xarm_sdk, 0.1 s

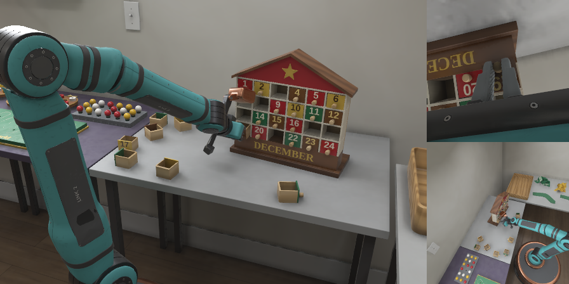R 625 -77 83, 80 4 -61, -5 100 0, 13. Base. Camera -515 -685 671, 77 47 -43, 52 -85 1
arm.set_servo_cartesian([624.7, -77.4, 82.7, -179.9, 52.7, -177.2])
arm.set_gripper_position(98)
base.move(0.0, 0.0, 0.0)

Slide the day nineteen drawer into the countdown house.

arm.set_servo_cartesian([636.1, -76.9, 84.7, -180.4, 57.1, -177.6])
arm.set_gripper_position(68)
base.move(-0.1, -0.2, 0.0)
